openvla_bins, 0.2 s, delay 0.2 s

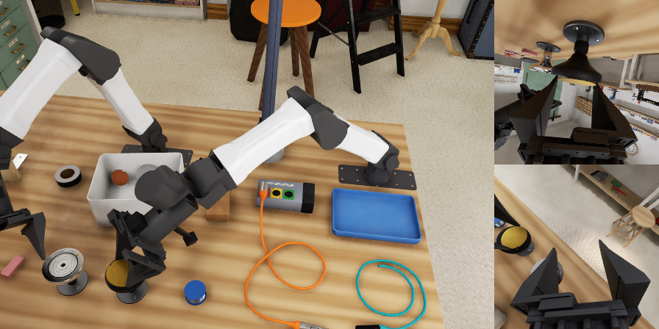R -395 169 730, 37 92 -10, -69 20 -69, 75. L -236 205 824, -76 65 6, 48 62 -62, 64. Camera 811, 0 -71 -71

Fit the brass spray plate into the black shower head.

128 128 128 128 128 128 254 128 127 129 127 126 130 205
